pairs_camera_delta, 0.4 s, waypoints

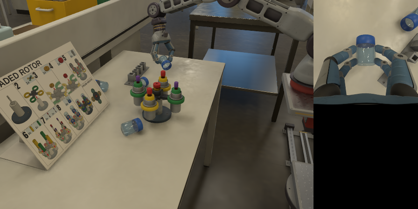R 38 -230 1377, 14 98 15, -94 18 -30, 39, tips 19 -27 146, 18 28 146, -18 28 146, -18 -28 146. Base. Camera 601, 0 -85 -52

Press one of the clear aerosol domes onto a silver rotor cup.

position x=+2 y=-41 z=-30 rotation rx=+23.6 ry=-14.6 rz=+4.2 grip=-15 thumb thumb_x=+0 thumb_y=+16 thumb_z=-5 index index_x=+0 index_y=-24 index_z=-8 middle middle_x=+0 middle_y=-24 middle_z=-7 ring ring_x=+0 ring_y=+24 ring_z=-8 | base forward=+0 left=+0 turn_left=+0.0
